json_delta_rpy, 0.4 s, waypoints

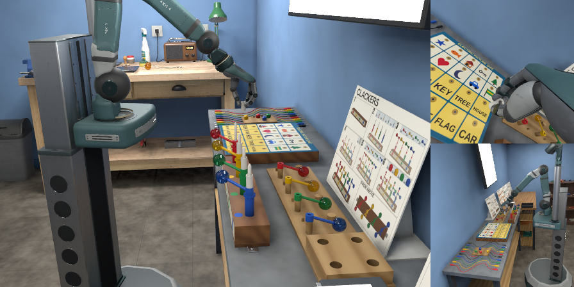R 471 123 202, -1 6 -100, 99 16 0, 6, tips 15 35 124, 24 54 126, 6 57 125. Base. Camera 657 -1297 541, -19 93 -32, 98 19 -2

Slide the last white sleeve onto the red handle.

{"arm": {"position": {"x": -0.1, "y": -163.6, "z": 17.0}, "rotation": {"roll": -3.5, "pitch": -0.5, "yaw": -17.7}, "grip": 0.00, "thumb": {"thumb_x": 1.7, "thumb_y": 12.6, "thumb_z": -3.8}, "index": {"index_x": -2.0, "index_y": -7.6, "index_z": -2.9}, "middle": {"middle_x": -0.2, "middle_y": -6.1, "middle_z": -2.7}}}
